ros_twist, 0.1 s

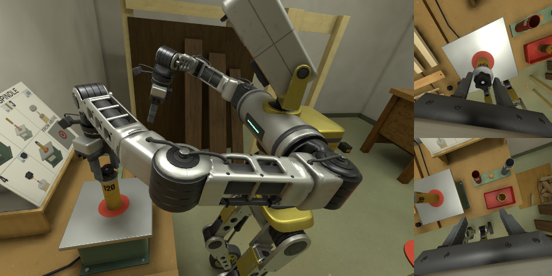R 396 -242 360, 28 -1 -96, -6 -100 0, 72. L 515 -9 303, 0 0 -100, -58 -81 0, 46. Base. Camera 375 458 695, -23 -82 -52, -97 21 10

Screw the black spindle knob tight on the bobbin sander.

right_twist: {linear: {x: 0.000, y: 0.000, z: 0.000}, angular: {x: 0.00, y: 0.00, z: 0.00}}
right_gripper: {position: 0.072}
left_twist: {linear: {x: 0.000, y: 0.000, z: 0.000}, angular: {x: 0.00, y: 0.00, z: 2.02}}
left_gripper: {position: 0.046}
cmd_vel: {linear: {x: 0.000, y: 0.000}, angular: {z: 0.00}}
